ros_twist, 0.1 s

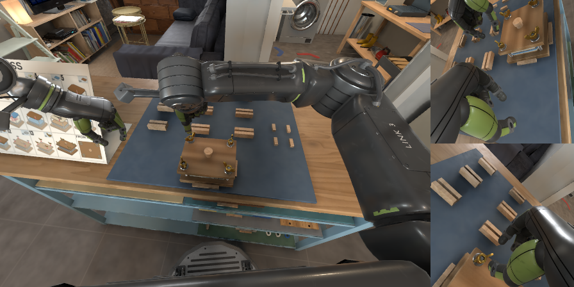R 442 47 146, 3 0 -100, 100 -1 3, 15, tips 15 26 124, 15 68 125, 7 43 74, -10 40 66, -22 39 60. L 399 244 146, -1 0 -100, -34 94 0, 15, tips 15 -26 124, 15 -68 126, 6 -43 74, -10 -40 66, -22 -39 59. Base. Head -4 51. Camera 98 -3 481, 63 -4 -78, -7 -100 0

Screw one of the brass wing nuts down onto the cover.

right_twist: {linear: {x: 0.009, y: -0.012, z: -0.004}, angular: {x: 0.00, y: 0.00, z: 0.00}}
right_gripper: {position: 0.015}
right_thumb: {thumb_x: 0.000, thumb_y: 0.000, thumb_z: 0.000}
right_index: {index_x: 0.000, index_y: 0.000, index_z: 0.000}
right_middle: {middle_x: 0.000, middle_y: 0.000, middle_z: 0.000}
right_ring: {ring_x: 0.000, ring_y: 0.000, ring_z: 0.000}
right_little: {little_x: 0.000, little_y: 0.000, little_z: 0.000}
left_twist: {linear: {x: 0.009, y: -0.013, z: 0.000}, angular: {x: 0.00, y: 0.00, z: 0.00}}
left_gripper: {position: 0.015}
left_thumb: {thumb_x: 0.000, thumb_y: 0.000, thumb_z: 0.000}
left_index: {index_x: 0.000, index_y: 0.000, index_z: 0.000}
left_middle: {middle_x: 0.000, middle_y: 0.000, middle_z: 0.000}
left_ring: {ring_x: 0.000, ring_y: 0.000, ring_z: 0.000}
left_little: {little_x: 0.000, little_y: 0.000, little_z: 0.000}
cmd_vel: {linear: {x: -0.029, y: 0.039}, angular: {z: -0.09}}
head: {pan: 0.00, tilt: 0.00}
